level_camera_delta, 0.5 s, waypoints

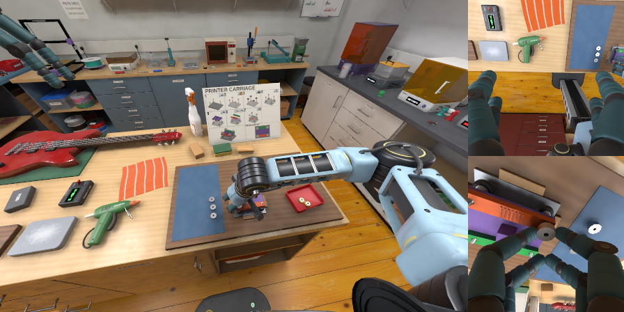R 10 495 274, -16 96 25, -85 0 -53, 18, tips 19 -17 131, 19 18 131, -19 6 128, -19 -9 128. L -372 97 282, 0 100 0, 98 0 17, 112, tips 19 66 131, 19 -66 131, -19 -66 131, -19 66 131. Base. Head -10 45. Camera 1448, 0 71 70, 100 0 0

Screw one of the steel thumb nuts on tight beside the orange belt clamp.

R494497483500364500511t500494500i500504500m500516503r500487503 L500500500500500500500 B500500500
